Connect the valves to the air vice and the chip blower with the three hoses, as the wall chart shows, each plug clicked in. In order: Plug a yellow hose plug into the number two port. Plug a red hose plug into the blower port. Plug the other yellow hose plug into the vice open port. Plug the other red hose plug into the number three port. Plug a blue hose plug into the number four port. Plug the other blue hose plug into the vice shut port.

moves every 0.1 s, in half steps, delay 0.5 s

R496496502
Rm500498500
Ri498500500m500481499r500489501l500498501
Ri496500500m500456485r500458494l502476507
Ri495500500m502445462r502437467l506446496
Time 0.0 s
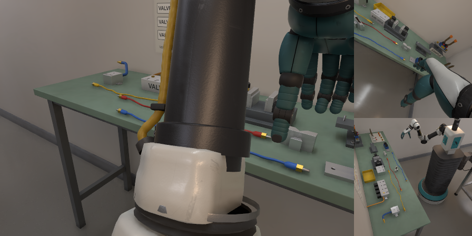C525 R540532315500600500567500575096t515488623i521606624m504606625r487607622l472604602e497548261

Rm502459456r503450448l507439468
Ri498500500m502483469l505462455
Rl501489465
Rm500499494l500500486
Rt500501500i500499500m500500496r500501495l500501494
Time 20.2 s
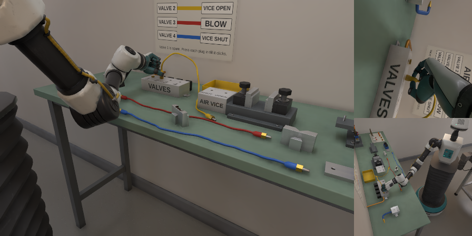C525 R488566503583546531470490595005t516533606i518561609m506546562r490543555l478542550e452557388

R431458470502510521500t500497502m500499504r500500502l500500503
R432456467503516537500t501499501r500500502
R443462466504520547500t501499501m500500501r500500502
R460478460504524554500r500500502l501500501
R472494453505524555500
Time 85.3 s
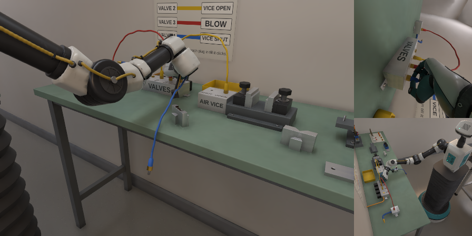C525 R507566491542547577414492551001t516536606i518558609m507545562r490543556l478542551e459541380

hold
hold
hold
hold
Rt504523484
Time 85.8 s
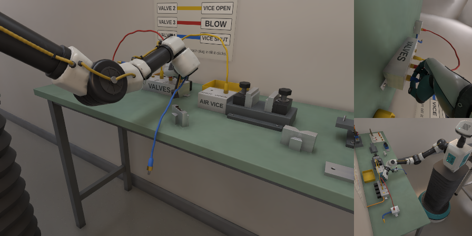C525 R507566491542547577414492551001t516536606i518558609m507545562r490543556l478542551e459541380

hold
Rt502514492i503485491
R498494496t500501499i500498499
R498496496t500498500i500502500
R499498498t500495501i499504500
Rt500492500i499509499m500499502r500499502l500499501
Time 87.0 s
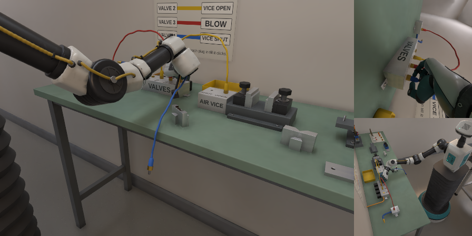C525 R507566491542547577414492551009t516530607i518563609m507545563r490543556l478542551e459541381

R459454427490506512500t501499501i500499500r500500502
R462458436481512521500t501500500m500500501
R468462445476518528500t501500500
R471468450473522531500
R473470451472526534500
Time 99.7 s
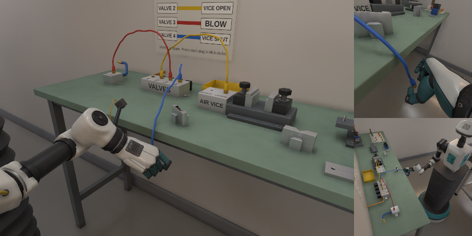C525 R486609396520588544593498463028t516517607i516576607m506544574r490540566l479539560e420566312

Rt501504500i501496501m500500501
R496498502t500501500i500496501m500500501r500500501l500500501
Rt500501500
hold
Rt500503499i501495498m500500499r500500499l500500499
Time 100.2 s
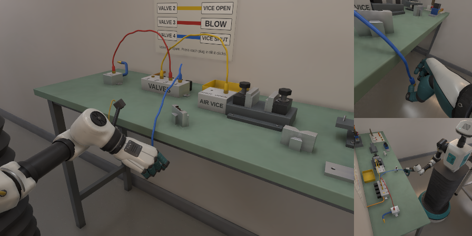C525 R485609397520588544593498463019t517524606i517571606m506544573r490540565l479539559e418566312

Rt500501500i500499500m500501500r500499500l501500500
Rt501504499i501496499m500500499r500500499l500500499
Rt500499501i499502501m500500501r500500501l500500501
hold
hold
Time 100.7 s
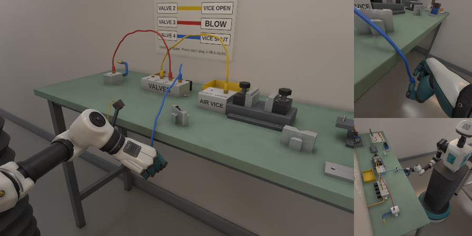C525 R485610397520588544593498463012t517528606i517566608m506543574r490540566l479539560e418567312

R497498504i500501500
hold
R497500504
hold
hold
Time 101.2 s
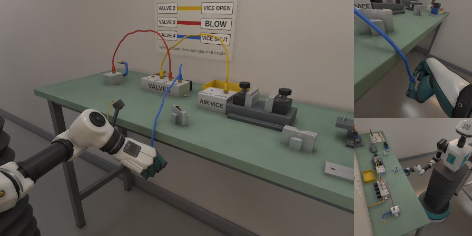C525 R485610397520588544593498463011t517529607i517565608m506543574r490540566l479539560e418567312

hold
Rt500505500i500495500
hold
Ri500495500
Ri500495500
Rt500501500i500495500
Rt500498500i500499500
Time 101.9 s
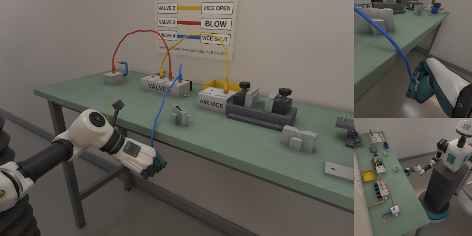C525 R484610397520588544593498463012t517528607i518566608m506544574r490540566l479539560e417567313

Rt501503497i501496497m500500498r500500498l500500498
Rt502509494i502492494m500500497r500500497l501500497
Rt502513493i503488493m500500497r500500497
Rm500500497r500500497l501501497
Rt501511495i501488494m500500497r500500497
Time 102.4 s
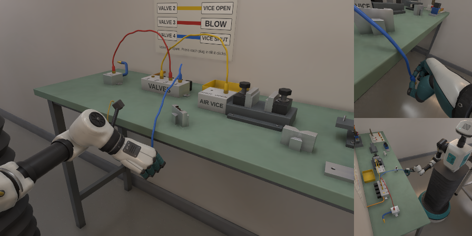C525 R484610397520588544593498463004t517533607i518559608m506543574r490540566l479539560e417567313

Rm500500497r500500497l500500498
Rt501506498i497492496m500500497r500500497l500500498
Rt501505498i497494496m500500497l500500498
Rm500500497r500501497l500501498
Rm500500497l500501498
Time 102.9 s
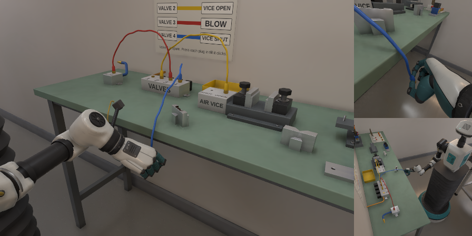C525 R484610397520588544593498463002t518534605i523558608m506544571r490540563l479539557e417567313

Rm500500497l500501498
R498494501t501506497i501492496m500501498r499501499
R498480501t501509496i501490495l500501499
R496458497r500501499
R494424492t501510495i502489495r500501499
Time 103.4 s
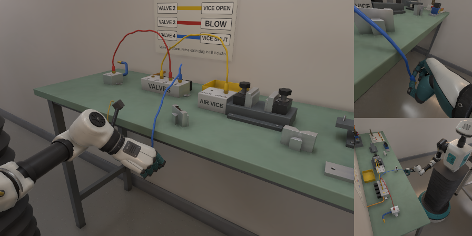C525 R484610397520588544593498463002t518534606i519559608m506544566r490540559l479540553e417567313

R493396490500502500500
R504382507504508496500t501512494i502489493r500501499
R518384531508514489500t502514493i503487492
R535390556512520487500t502516491i503485490
R545400572513522487500t502518490i504483489
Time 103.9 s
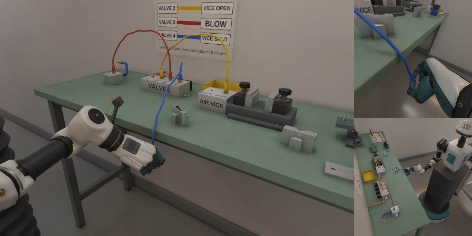C525 R484606397520588544593498463003t518533607i518558608m506545563r490542557l478542551e418567312

R550408578515524486500t502519489i504482488
R552412581516524487500
R554414585519524488500
R554420587519524488500
R559430591518524491500
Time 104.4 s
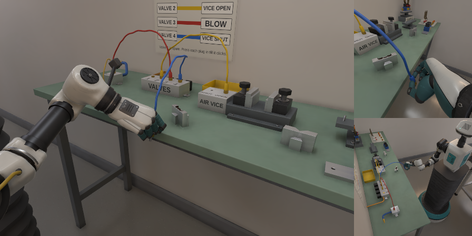C525 R488579401528584547589495455003t518533607i518558608m506545563r490543556l478542551e424568320

R562440594516522492500t502520488i504482487
R568460596514518493500t502521487i504481486
R570482595513514494500t503522486i505480485
R559508573
R541522547504502498500
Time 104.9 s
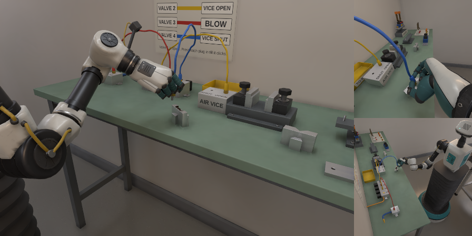C525 R503556422547573550577494436003t518533607i518558608m506545563r490543556l478542551e432567354

R521520519
R504506504
hold
hold
hold
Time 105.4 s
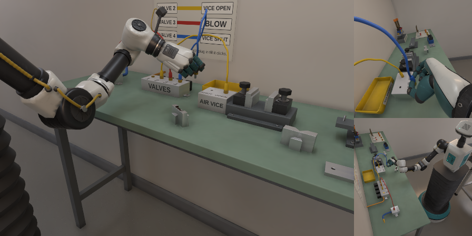C525 R521549446558565550566498425003t518533607i518558608m506545563r490543556l478542551e439555380

hold
hold
hold
R496496497
hold
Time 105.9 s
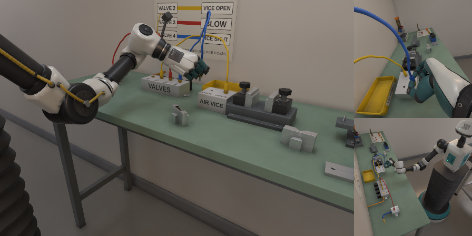C525 R524552449558564550566499425003t520533607i518558608m506545563r490543556l478542551e440553381

hold
hold
R518504513498496496500
R537512529495494494500
R545522536494492492500
R542526535494492492500t500522486
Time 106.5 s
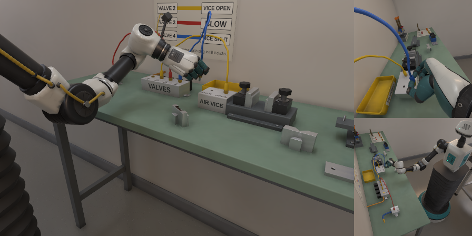C525 R524552449558564550566499425003t520533607i518557608m506545563r490543556l478542551e440554381

R531526527
R520522517498496496500
R508516507
R503510501
R500504500
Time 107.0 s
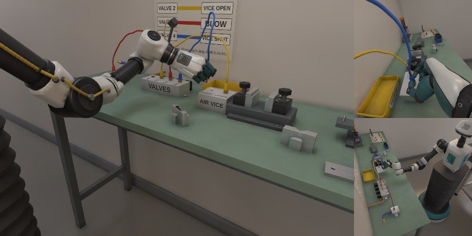C525 R531556454558564550569493428003t520533607i518557608m506545563r490543556l478542551e443550384

hold
hold
hold
hold
R496494497
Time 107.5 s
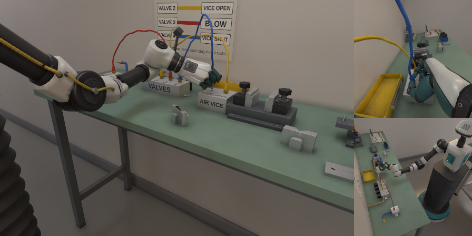C525 R535562458559563551571491430003t519533607i518558608m506545563r490543556l478542551e444548386

hold
R496494497
hold
hold
hold
R497496499
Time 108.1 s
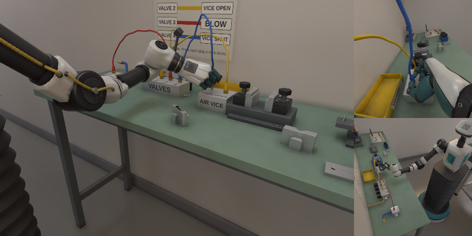C525 R535562458559563551571491430003t519533607i518558608m506545563r490543556l478542551e444547386

R498498501
R496500502
R496504500t499522485
R496504497
R498504496
R499504498
R499506498t500518489i504483488m500501499
hold
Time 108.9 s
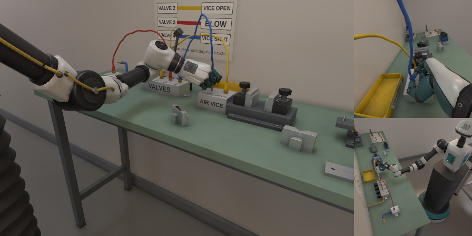C525 R535562458559563551571491430003t519533607i518558608m506545563r490543556l478542551e444547387

Rt500519488i504481487
R498500496t501521486i505480485
hold
hold
hold
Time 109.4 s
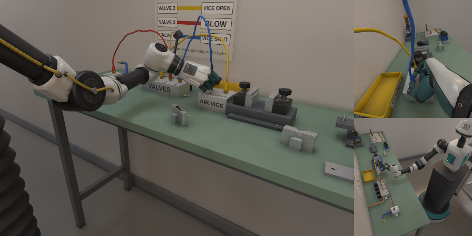C525 R535564458559563551571491430003t518534607i518558608m506545562r490543556l478542551e444548387

hold
hold
R499502498494500514500t501523485i505479484
R501502497487500527500i505478483
R501504497481500529500t501524484
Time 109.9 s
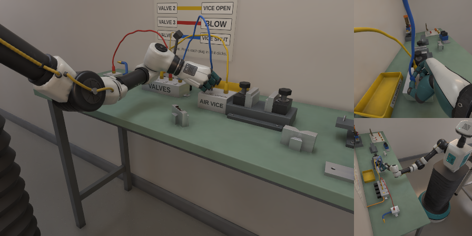C525 R535564458559563551571491430003t518534607i518558608m506546562r490543556l478542551e444548386

R499508498481500525500
R496512497487500511500
R495512498496502497500
R492520497498502492500
R492528497496500493500
R495536498
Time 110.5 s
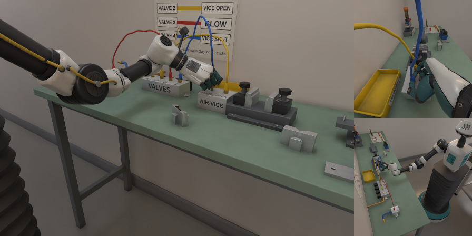C525 R535564458549574546572496430003t518534607i519558608m506546562r490543556l478542551e446543390

R496546497t503524484
R496550497
R496544500
R496544500
R496542500
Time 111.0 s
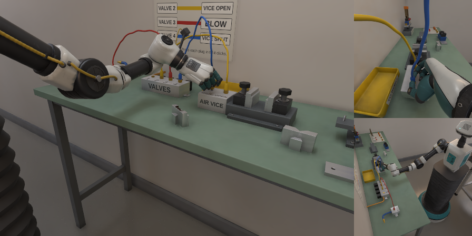C525 R535565458550576543571493430003t518534607i519558608m506546562r490543556l478542551e446542392

R496528500498500505500
R497512499499500507500
R497502499
R497494499500502504500
R497492499
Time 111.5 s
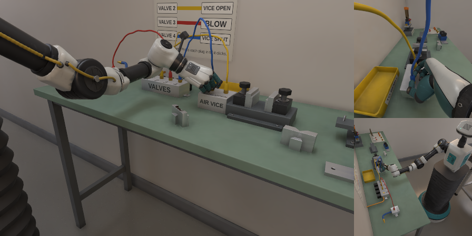C525 R535567458550575543571492430003t520534605i519559607m506546562r490543556l478542551e446542392

R497492499
R497492499502500499500
Rt502522486i505478485
Rt501518489i504481488
Rt502520487i505480486
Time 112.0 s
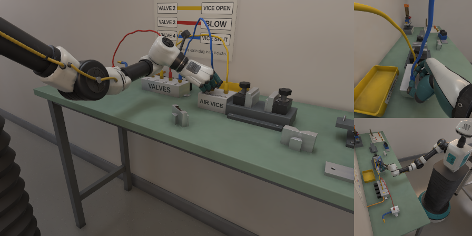C525 R535567458548577543572495430003t519534606i519559608m506546562r490543556l478542551e446542391

Rt502523485i505478484
Rt501513493i503488493
R497496499t500499500i500499500
R497496499t500497500i499502500
R497498499t500495502i496505500
Rt499490499i498511499m500499503r500499502l500499501
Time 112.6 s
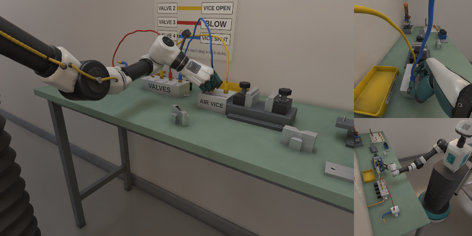C525 R535567458548577543571495430003t519534607i518558609m506546562r490543556l478542551e446542391

Rt498482502i497521500m500498507r500497503l500500503
R492494493t498487501i498516500m500498507r500498506l500499503
R487488482t498492501m500499507r500499504l501498506
R477480467m500500505r500500503
R465470448m500500504r500500502l500500503
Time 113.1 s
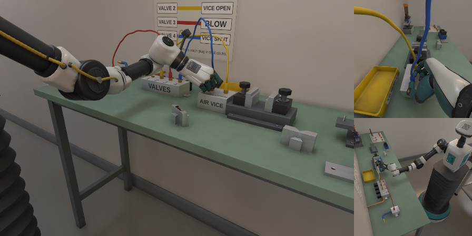C525 R535567458548576543571495430007t519531607i518560609m506546562r490543556l478542551e446542391

R454462434r500500502l500500502
R446456424r500500502
R445452420r500500502
R441450418r500500502
R441448418
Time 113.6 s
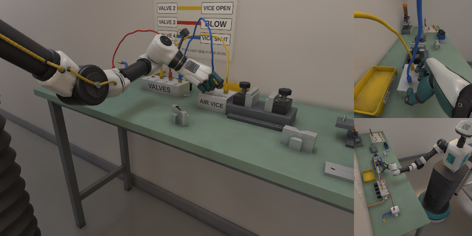C525 R533565455547577543571495430032t516515609i516580609m506543572r490540562l479539557e445546388

R440448416
R447452426
R459462440
R474476462
R487488484
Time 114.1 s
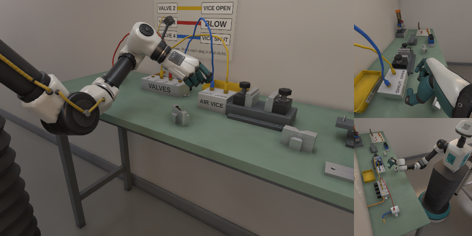C525 R520555436548576544571495430032t516514608i516580609m506543574r490540565l478539559e443557372

hold
hold
R497496499
hold
hold
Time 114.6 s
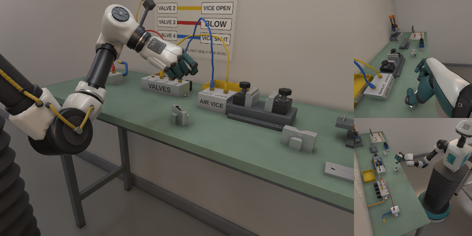C525 R508545419548576544571495430032t516514608i516580609m506543574r490540566l478539559e443562361

hold
hold
hold
hold
hold
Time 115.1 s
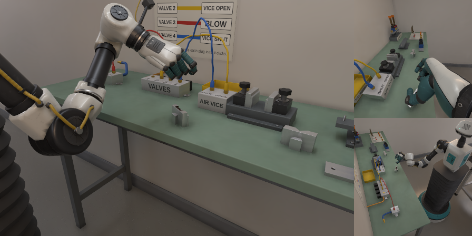C525 R508545419547577543571495430032t516514608i516580609m506543574r490540566l478539559e443562361

hold
hold
hold
hold
hold
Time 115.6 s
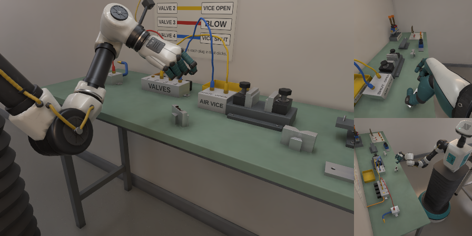C525 R508545419547577543571495430032t516514608i516580609m506543574r490540566l478539559e443562361

done
